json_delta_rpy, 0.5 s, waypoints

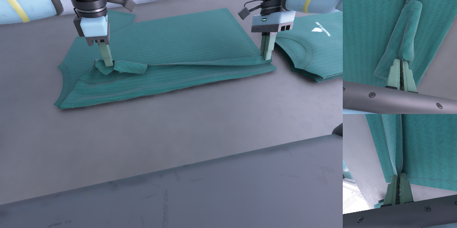R 551 -401 775, -56 -3 -83, 83 5 -56, 4. L 588 98 817, -18 8 -98, -98 -4 18, 4. Base. Head -12 63. Camera 220 -13 1139, 44 -9 -89, -20 -98 0

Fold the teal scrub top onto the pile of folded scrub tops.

{"right": {"position": {"x": -0.1, "y": 0.0, "z": -0.3}, "rotation": {"roll": 0.0, "pitch": 0.1, "yaw": 0.0}, "grip": 0.01}, "left": {"position": {"x": -53.4, "y": -3.7, "z": 50.7}, "rotation": {"roll": -0.3, "pitch": -4.9, "yaw": 0.0}, "grip": 0.01}}
